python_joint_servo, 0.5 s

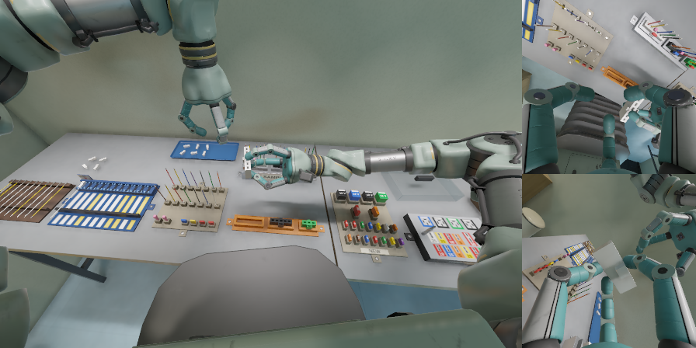R joints 88 49 -114 115 -132 -39 -75, 424 -10 237, 0 100 9, 86 -5 51, 26, tips 0 -18 144, 28 14 147, -13 4 142. L joints 116 21 -93 92 -104 119 -6, 465 65 306, -5 0 -100, 79 -61 -3, 45, tips 0 31 133, 26 -15 133, -26 -15 133. Torso joints 308. Base. Camera 105 -8 561, 66 -6 -74, -9 -100 0
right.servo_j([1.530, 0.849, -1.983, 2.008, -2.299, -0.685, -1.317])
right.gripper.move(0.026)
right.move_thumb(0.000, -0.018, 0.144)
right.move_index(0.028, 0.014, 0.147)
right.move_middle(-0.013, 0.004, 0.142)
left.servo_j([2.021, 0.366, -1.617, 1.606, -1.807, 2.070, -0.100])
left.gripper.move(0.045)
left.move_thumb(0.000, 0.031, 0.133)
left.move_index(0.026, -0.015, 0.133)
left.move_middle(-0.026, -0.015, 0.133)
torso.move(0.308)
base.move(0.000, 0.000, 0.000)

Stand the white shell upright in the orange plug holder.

right.servo_j([1.531, 0.848, -1.983, 2.008, -2.299, -0.684, -1.317])
right.gripper.move(0.011)
right.move_thumb(-0.001, -0.014, 0.142)
right.move_index(0.013, 0.003, 0.141)
right.move_middle(-0.008, 0.009, 0.141)
left.servo_j([1.973, 0.216, -1.544, 1.626, -1.799, 2.043, 0.241])
left.move_thumb(0.000, 0.030, 0.133)
left.move_middle(-0.027, -0.015, 0.133)
